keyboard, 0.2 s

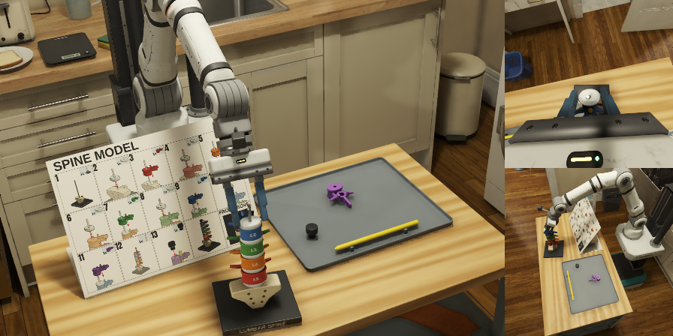R -52 816 1094, 14 84 -52, -97 1 -26, 42. Base. Camera 1893, -3 54 84, 100 6 0

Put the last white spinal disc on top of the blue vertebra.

> z11
